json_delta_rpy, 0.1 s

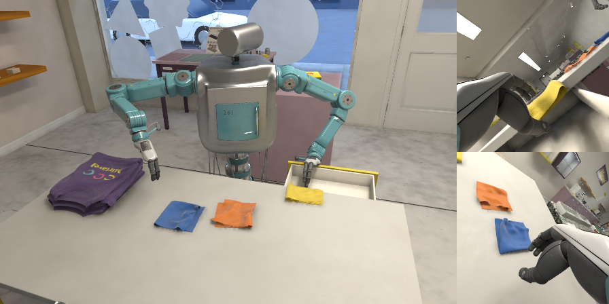R 471 -351 937, 0 0 -100, 91 41 0, 40, tips 15 19 124, 22 74 125, 4 74 125. L 383 281 799, 72 -27 -64, -60 22 -77, 61, tips 15 -9 124, 21 -85 126, 4 -85 125. Base. Camera 1570 -64 1618, -88 1 -48, 3 100 -4

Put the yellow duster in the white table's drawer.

{"left": {"position": {"x": 2.7, "y": -1.9, "z": -1.1}, "grip": 0.70}}
